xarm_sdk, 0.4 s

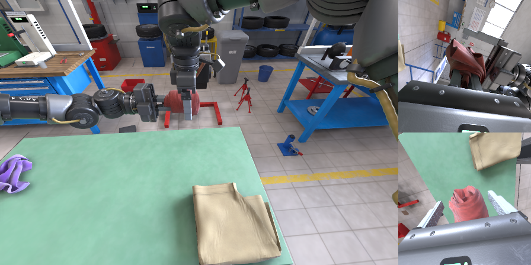R 539 32 1225, 0 0 -100, -100 0 0, 104. L 526 63 1241, 0 -100 0, 11 0 99, 14. Base. Head 0 45. Camera 132 -1 1507, 71 0 -71, 0 -100 0
right.set_servo_cartesian([538.5, 32.0, 1225.4, 179.9, 0.0, -89.9])
right.set_gripper_position(804)
left.set_servo_cartesian([526.3, 62.8, 1240.6, 90.2, 6.1, 0.1])
left.set_gripper_position(110)
base.move(0.0, 0.0, 0.0)
head.move(0.0, 45.0)

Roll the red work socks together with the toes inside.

right.set_servo_cartesian([532.6, 32.7, 1225.0, 179.9, 0.0, -89.8])
right.set_gripper_position(763)
left.set_servo_cartesian([526.2, 63.4, 1240.6, 90.2, 6.0, 0.1])
